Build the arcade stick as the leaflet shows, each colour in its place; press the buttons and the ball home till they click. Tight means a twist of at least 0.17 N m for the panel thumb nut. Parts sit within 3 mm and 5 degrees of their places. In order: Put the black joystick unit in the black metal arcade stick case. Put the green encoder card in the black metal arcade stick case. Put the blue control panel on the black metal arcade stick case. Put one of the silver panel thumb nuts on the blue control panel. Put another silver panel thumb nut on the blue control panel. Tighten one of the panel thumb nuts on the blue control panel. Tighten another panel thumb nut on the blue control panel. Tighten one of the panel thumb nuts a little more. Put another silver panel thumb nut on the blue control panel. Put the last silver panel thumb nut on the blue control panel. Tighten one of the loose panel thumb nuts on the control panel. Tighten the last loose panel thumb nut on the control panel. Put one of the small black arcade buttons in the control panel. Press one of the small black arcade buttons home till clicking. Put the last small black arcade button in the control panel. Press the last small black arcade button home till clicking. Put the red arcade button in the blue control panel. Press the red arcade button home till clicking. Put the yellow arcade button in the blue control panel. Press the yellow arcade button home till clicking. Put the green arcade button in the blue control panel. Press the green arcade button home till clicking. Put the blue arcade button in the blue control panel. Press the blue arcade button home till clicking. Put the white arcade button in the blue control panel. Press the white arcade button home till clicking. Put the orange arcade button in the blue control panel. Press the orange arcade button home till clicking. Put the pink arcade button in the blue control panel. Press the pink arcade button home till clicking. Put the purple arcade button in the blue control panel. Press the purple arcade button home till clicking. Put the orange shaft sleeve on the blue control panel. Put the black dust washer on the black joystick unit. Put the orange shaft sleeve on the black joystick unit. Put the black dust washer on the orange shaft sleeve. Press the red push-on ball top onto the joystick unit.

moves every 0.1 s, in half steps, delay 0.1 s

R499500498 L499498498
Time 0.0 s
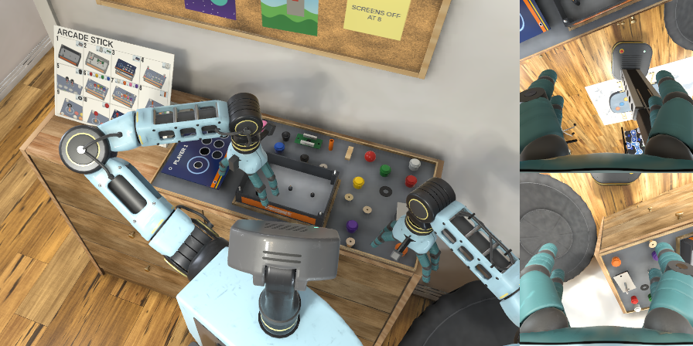C554 R577749374500600500424500565112t519434631i519566631m481566631r481434631e617706310 L490732413500600500577500436112t519566631i519434631m481434631r481566631e415682396

B501503502
B503510508
L498500499 B506520516
R495498503 B508530525
R491498508 B510539532
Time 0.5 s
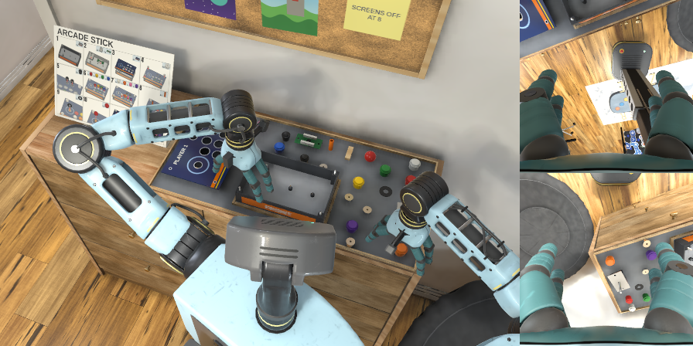C554 R573749380499600500422500562112t519434631i519566631m481566631r481434631e614706316 L485731416500600500579500438112t519566631i519434631m481434631r481566631e411682398

B512547539
B514554544
B515559548
B516562550
B516563552
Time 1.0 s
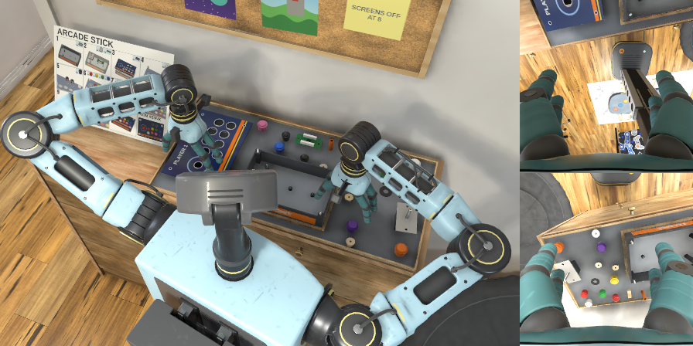C554 R544749414500600500413500550112t519434631i519566631m481566631r481434631e597706353 L451732436500600500587500451112t519566631i519434631m481434631r481566631e384682405

B516563552
B515561550
L500498494 B514557546
B513551541
B512544536
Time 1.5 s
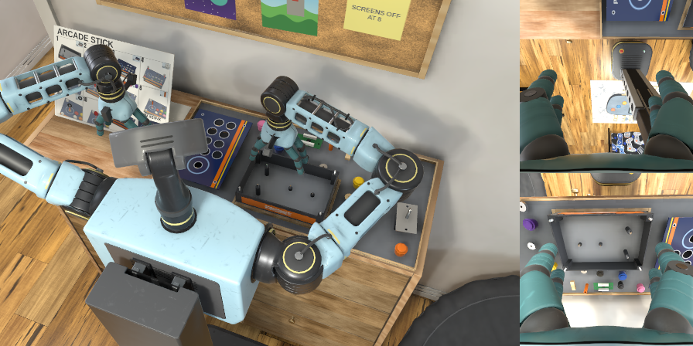C554 R504749446500600499406501534112t519434631i519566631m481566631r481434631e568706396 L409732451501600499594499467112t519566631i519434631m481434631r481566631e349683409

B510535529
B507525521
B504515513
hold
hold
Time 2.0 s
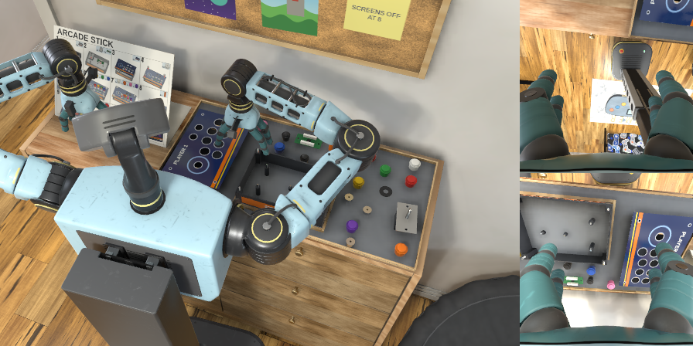C554 R485749458500600499403501526112t519434631i519566631m481566631r481434631e550706415 L390732455500600500597499475112t519566631i519434631m481434631r481566631e330682408

hold
hold
hold
hold
hold
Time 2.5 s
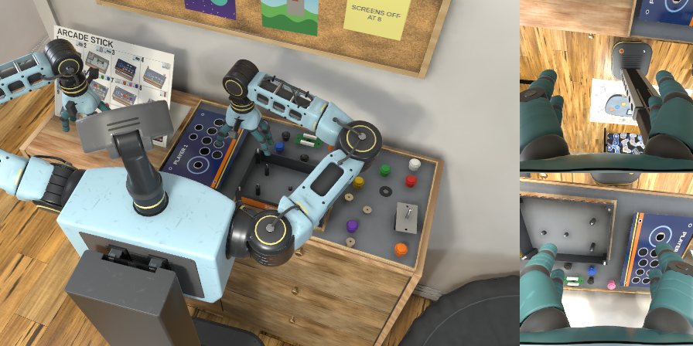C554 R486749457500600499403500526112t519434631i519566631m481566631r481434631e549706416 L391732455500600500597500475112t519566631i519434631m481434631r481566631e330682408

hold
hold
hold
hold
hold
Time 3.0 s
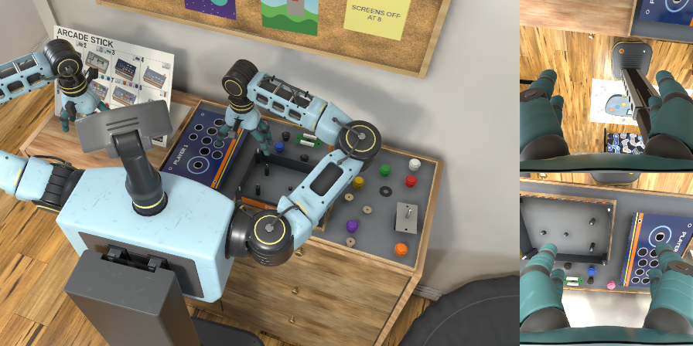C554 R486749457500600500403500526112t519434631i519566631m481566631r481434631e549706416 L391732455500600500597500474112t519566631i519434631m481434631r481566631e330682408

R503482497500502500500 L499484498
R514468494500506500500t500505500i500495500m500495500r500505500 L496478501
R549468483500518500500t500508503i500488504m500488504r500512504 L486500511
R585484473500532500500t500503500i500496500m500496500r500504500 L475540522
R615508463500544500500t500509502i500485503m500485503r500515503 L466578532
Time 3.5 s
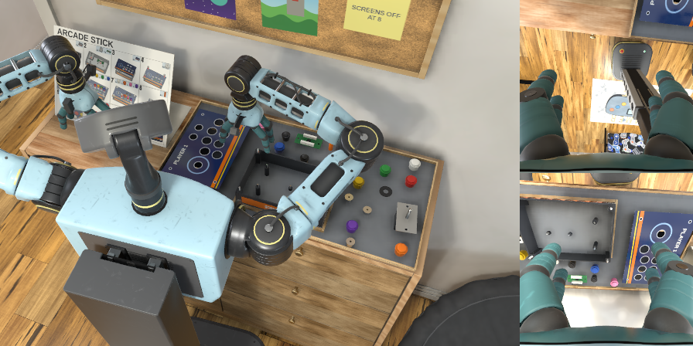C554 R489745456500600500405500530103t519440633i519559633m481559633r481441633e550705415 L389730456500600500597500474112t519566631i519434631m481434631r481566631e330682408

R631524459500550500500t500499498i500503498m500503498r500497498 L463602535
R638534457500554500500t500507501i500489501m500489501r500511501e573524388 L460614536e480544511
R640538456498556499500t500495498i500507497m500507497r500493497 L461618534e488532511
R643540454498556499500t500496499i500506498m500506498r500494498 L459618532
R643542454498556499500 L462612530
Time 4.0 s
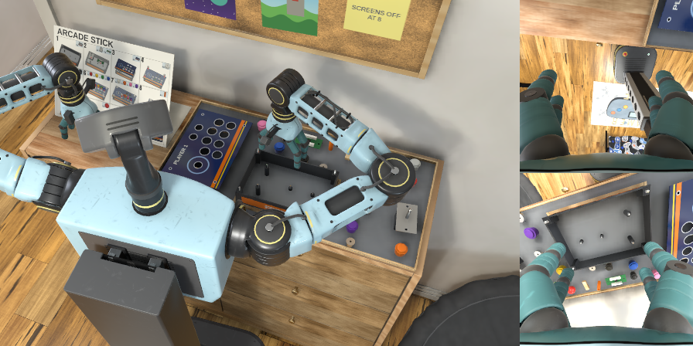C554 R514750450499600500420499560096t519442632i519555633m481555633r481445633e564709396 L382750463501600499597499475112t519566631i519434631m481434631r481566631e326691411

R642542456499556498500 L467594526
R642542456499556498500 L475570520
R642540456499556498500 L484544512
R643540454501554498500
R641540454501554498500 L496508499
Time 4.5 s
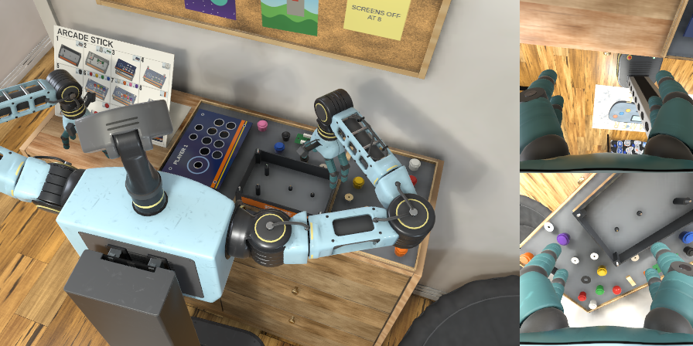C554 R540758442499600500447500585105t519439631i519561631m481561631r481440631e571714374 L377765468500600499597499475112t519566631i519434631m481434631r481566631e325695413

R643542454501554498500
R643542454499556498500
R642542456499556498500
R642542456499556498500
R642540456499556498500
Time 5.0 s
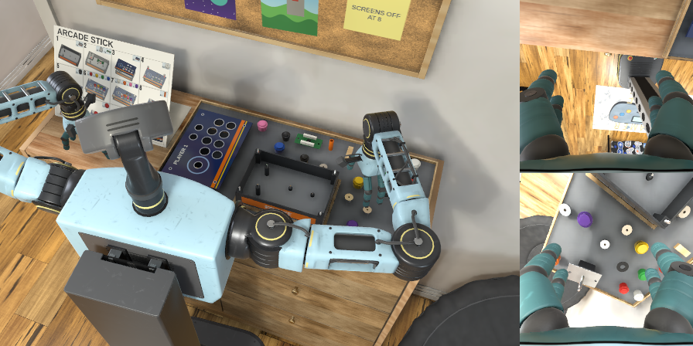C554 R567766434499600500480500598105t519439631i519561631m481561631r481439631e571716359 L377766468500600500597500475112t519566631i519434631m481434631r481566631e325695413

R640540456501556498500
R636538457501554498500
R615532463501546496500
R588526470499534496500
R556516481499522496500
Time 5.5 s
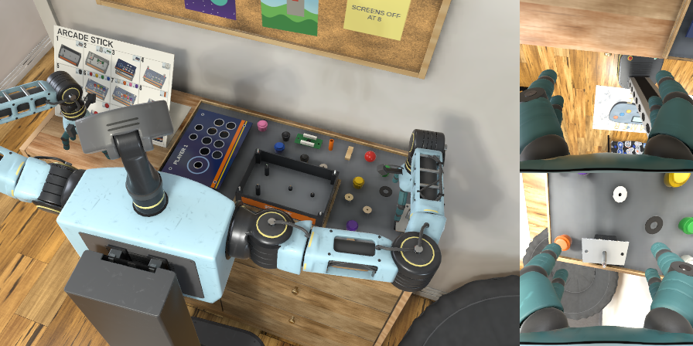C554 R592773427499600500514500599105t519439631i519561631m481561631r481439631e570717354 L377766468500600500597500474112t519566631i519434631m481434631r481566631e325695413

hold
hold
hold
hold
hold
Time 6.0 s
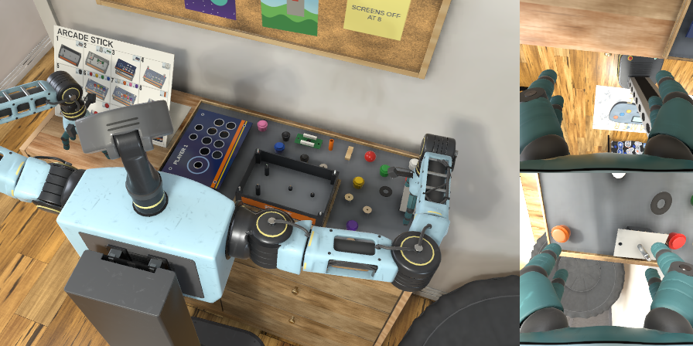C554 R598775425500600500521500598105t519439631i519561631m481561631r481439631e570717354 L377766468500600500597500474112t519566631i519434631m481434631r481566631e325695413

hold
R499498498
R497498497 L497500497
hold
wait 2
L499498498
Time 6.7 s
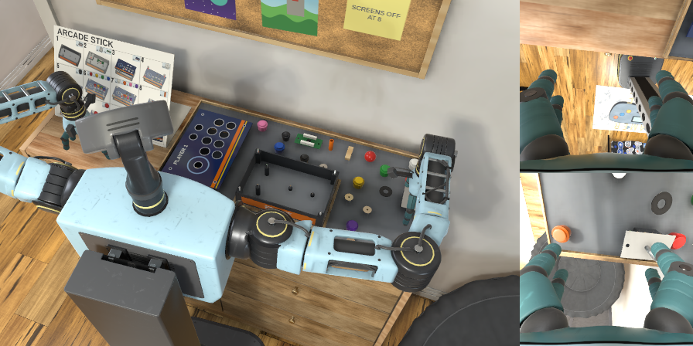C554 R597775425500600500521500598105t519439631i519561631m481561631r481439631e570717354 L376766468500600500597500474112t519566631i519434631m481434631r481566631e325694413

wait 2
R500484500
R503472505t500505500i500494500m500494500r500506500
R519472527502506501500t500511500i500488500m500488500r500512500
R537484552502510501500t500511500
R551504573501514502500t500511500i500489500m500489500r500511500e509500597 Le499504502
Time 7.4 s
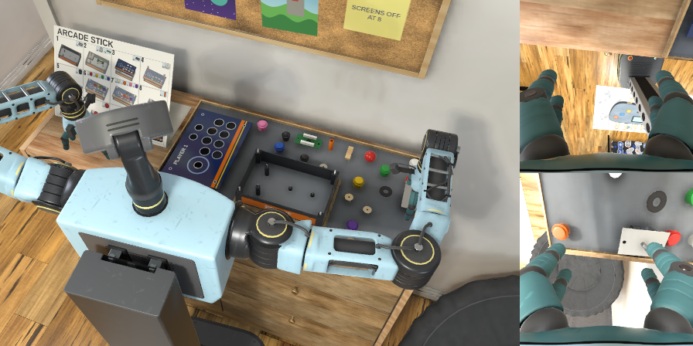C554 R599772427500600500522500598090t519447631i519553631m481553631r481447631e570717355 L376766468500600500597500474112t519566631i519434631m481434631r481566631e325694413

R559522584500516500500t500511500i500489500m500489500r500511500
R551526573500514500500t500511500i500489500m500489500r500511500
R540522556501512496500t500511500i500489500m500489500r500511500
R524512532t500511500i500489500m500489500r500511500
Rt500512500i500488500m500488500r500512500
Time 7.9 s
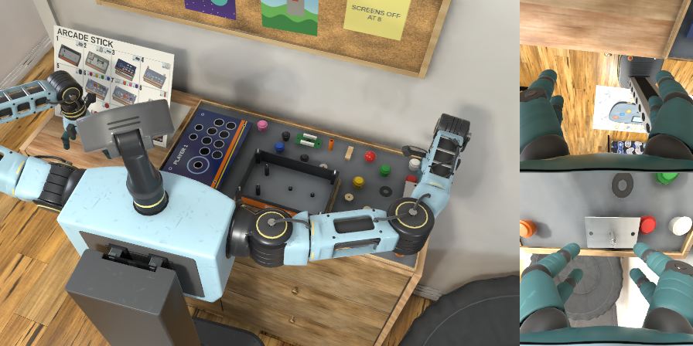C554 R608775441498600500531501595058t519463631i519538631m481538631r481462631e571717373 L377766468500600500597500474112t519566631i519434631m481434631r481566631e325695413

Rt500512500i500488500m500488500r500512500
Rt500511500i500488500m500488500r500512500
R500500500500500500500t500506500i500494500m500494500r500506500
Rt500504500i500494500m500494500r500506500
Rt500506498i500492498m500492498r500508498
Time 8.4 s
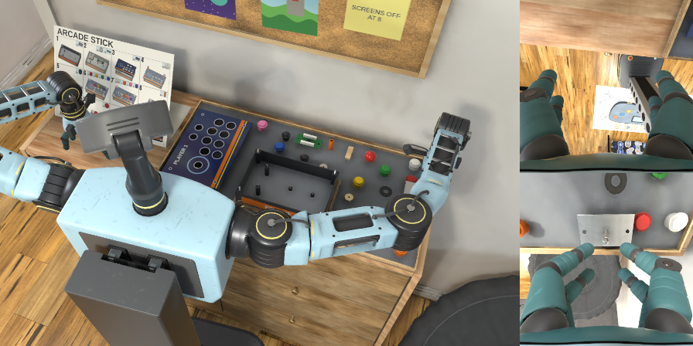C554 R609776442500600500532500595029t519478632i519523631m481523631r481477631e570718376 L376766468500600500597500475112t519566631i519434631m481434631r481566631e325695413

Rt500502499i500498499m500498499r500502499
R499500498t500499500i500499500m500499500r500501500
R499508498t500498501
R499520498
R497536497
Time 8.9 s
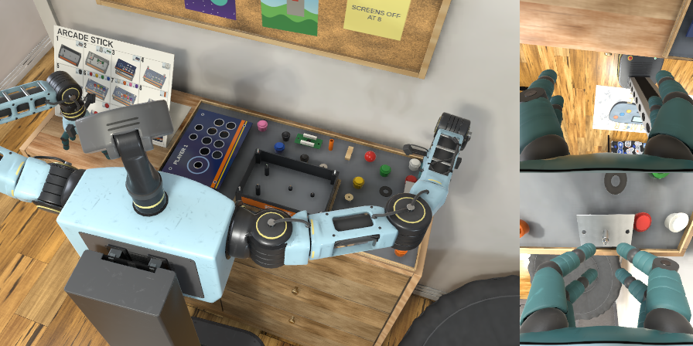C554 R610776442499600500532500595023t519480631i519520631m481520631r481480631e570718376 L376766468500600500597500475112t519566631i519434631m481434631r481566631e325695413

R498544499
R498542499
R499534498
hold
R497510497
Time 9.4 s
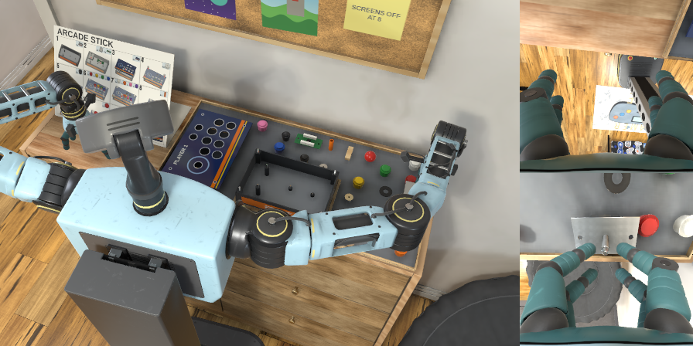C554 R610784442499600500532500595023t519480631i519520631m481520631r481480631e570720377 L377766468500600500597500475112t519566631i519434631m481434631r481566631e325695413

hold
Rt500506500i500495500m500495500r500505500
hold
Rt500506500i500495500m500495500r500505500
Rt500506500i500495500m500495500r500505500
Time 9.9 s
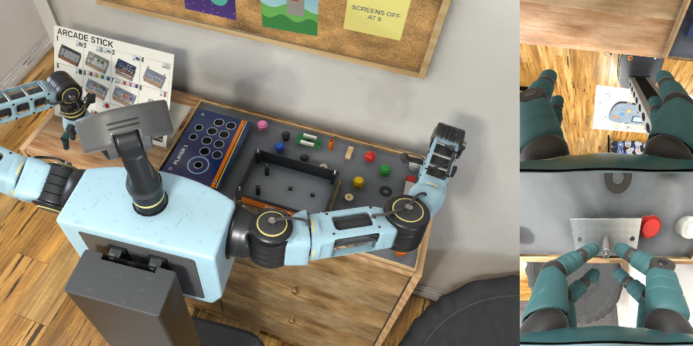C554 R609785442499600500532500595015t519485631i519516631m481516631r481484631e570720377 L376766468500600500597500475112t519566631i519434631m481434631r481566631e325695413

Rt500506500i500495500m500495500r500505500
Rt500506500i500495500m500495500r500505500
Rt500500499i500495500m500495500r500505500
Rt500499499i500499500m500495500r500505500
Ri500500499m500495500r500505500
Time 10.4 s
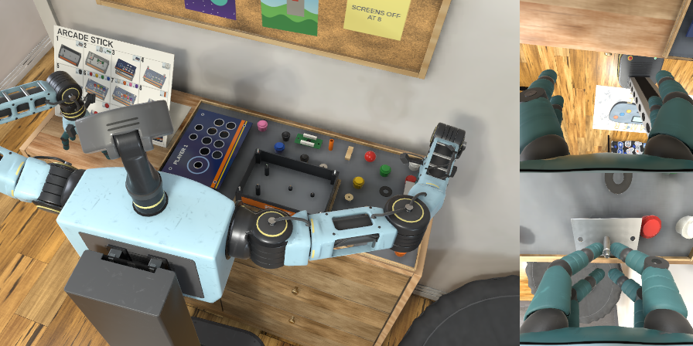C554 R609785442499600500532500595006t519489632i519512632m481509631r481491631e570720377 L376766468500600500597500474112t519566631i519434631m481434631r481566631e325695413

Rt500506498i500492497m500494497r500506497
Rt500515494i500479490m500483490r500517490
Rt500522489i500468481m500472481r500527481
Rt500523487i500466478m500471479r500529479
Ri500467478
Rr500528480
Rm500472480
hold
